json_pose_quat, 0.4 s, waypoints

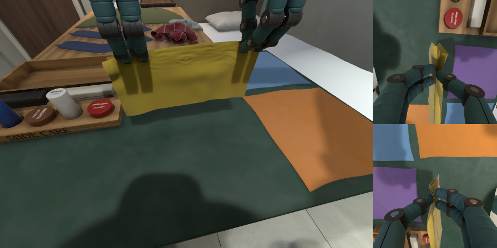R 402 -165 968, 9 0 -100, -100 0 -9, 1, tips 0 -11 146, 12 8 146, -12 8 146. L 403 12 967, 8 0 -100, 100 0 8, 1, tips 0 10 146, 12 -8 146, -12 -8 146. Base. Head -12 48. Camera 185 -16 1042, 65 -14 -74, -21 -98 0
{"right": {"position": [0.402, -0.165, 0.968], "rotation": [0.033, -0.706, 0.706, -0.032], "gripper": 0.001, "thumb": [0.000, -0.011, 0.146], "index": [0.012, 0.008, 0.146], "middle": [-0.012, 0.008, 0.146]}, "left": {"position": [0.403, 0.012, 0.967], "rotation": [0.029, 0.707, 0.706, 0.031], "gripper": 0.001, "thumb": [0.000, 0.010, 0.146], "index": [0.012, -0.008, 0.146], "middle": [-0.012, -0.008, 0.146]}, "base": [0.000, 0.000, 0.000], "head": [-0.209, 0.839]}

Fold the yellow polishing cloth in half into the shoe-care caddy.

{"right": {"position": [0.464, -0.150, 0.971], "rotation": [0.059, -0.705, 0.704, -0.060], "gripper": 0.000, "thumb": [0.000, -0.010, 0.145], "index": [0.012, 0.007, 0.146], "middle": [-0.012, 0.007, 0.146]}, "left": {"position": [0.465, 0.026, 0.970], "rotation": [0.057, 0.705, 0.705, 0.059], "gripper": 0.000, "thumb": [0.000, 0.009, 0.146], "index": [0.012, -0.006, 0.146], "middle": [-0.012, -0.006, 0.146]}}
